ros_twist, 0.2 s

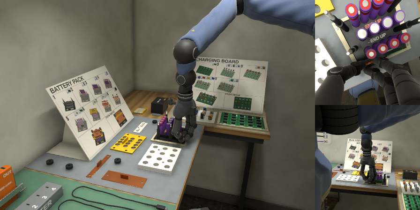R 620 -302 830, 0 -9 -100, -48 -88 8, 2, tips 0 -15 176, 15 20 179, -15 -1 174. Base. Camera 459 615 1320, 27 -90 -35, -96 -30 1

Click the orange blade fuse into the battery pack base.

twist: {linear: {x: 0.003, y: -0.002, z: 0.005}, angular: {x: 0.00, y: 0.00, z: 0.00}}
gripper: {position: 0.009}
thumb: {thumb_x: 0.000, thumb_y: -0.016, thumb_z: 0.000}
index: {index_x: 0.000, index_y: 0.015, index_z: 0.001}
middle: {middle_x: 0.000, middle_y: 0.020, middle_z: 0.000}
cmd_vel: {linear: {x: 0.000, y: 0.000}, angular: {z: 0.00}}
